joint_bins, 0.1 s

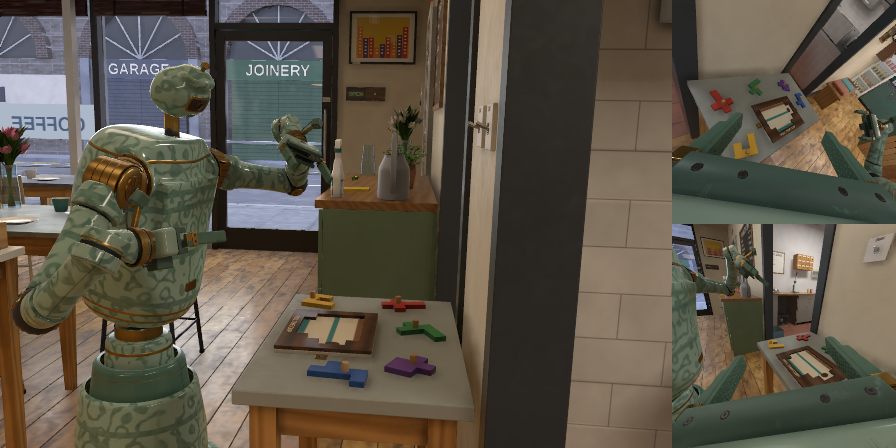R joints 0 38 50 114 -86 112 -105, 366 -368 237, 38 92 -7, 90 -35 26, 110. L joints 79 56 -31 140 107 -84 -104, 447 125 338, 55 -67 -50, -59 -73 34, 110. Torso joints 228. Base. Camera 897 -1425 466, -23 96 -16, 97 24 2

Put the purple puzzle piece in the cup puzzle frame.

128 128 128 128 128 128 128 255 129 128 128 128 128 128 129 255 128 137 132 128
